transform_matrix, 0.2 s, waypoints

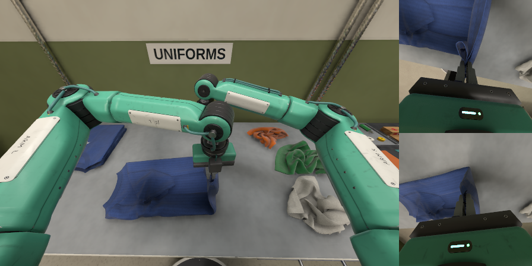R 577 -28 1003, -1 1 -100, 7 -100 -2, 5. L 382 -42 1002, 0 1 -100, 7 -100 -1, 5. Base. Head 0 40. Camera 142 -7 1380, 76 0 -65, 0 -100 -1
right matrix: 0.997 0.073 -0.013 0.577 0.073 -0.997 0.014 -0.028 -0.012 -0.015 -1.000 1.003; gripper: 0.005
left matrix: 0.998 0.069 -0.002 0.382 0.069 -0.998 0.013 -0.042 -0.001 -0.013 -1.000 1.002; gripper: 0.005
base: 0.000 0.000 0.000
head: 0.000 0.697

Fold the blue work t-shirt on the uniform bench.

right matrix: 0.997 0.072 -0.010 0.577 0.072 -0.997 0.004 -0.024 -0.010 -0.005 -1.000 1.004; gripper: 0.000
left matrix: 0.998 0.069 -0.002 0.382 0.069 -0.998 0.008 -0.038 -0.002 -0.008 -1.000 1.003
base: -0.004 0.049 0.000
head: -0.004 0.697
